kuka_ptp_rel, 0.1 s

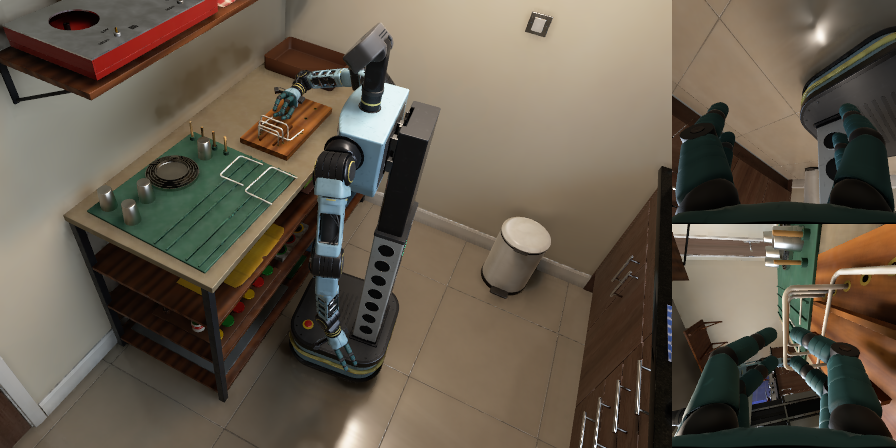R joints 45 60 -64 52 -21 89 -114, 482 -325 957, 11 97 -20, -3 -20 -98, 13, tips 18 -15 131, 19 14 131, -19 15 131, -19 -14 131. L joints -12 32 -76 42 -122 17 -22, -63 328 481, -31 -5 -95, 70 -68 -19, 112, tips 19 66 131, 19 -66 131, -19 -66 131, -19 66 131. Torso joints 747. Base. Camera -207 1277 2128, 17 -68 -72, -94 -33 10

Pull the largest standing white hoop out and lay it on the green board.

R: PTP_REL {A1 0.55, A2 0.19, A3 -1.04, A4 0.10, A5 0.61, A6 -0.13, A7 -0.23}
L: PTP_REL {A1 -0.05, A2 0.10, A3 0.04, A4 0.20, A5 -0.28, A6 0.04, A7 0.26}
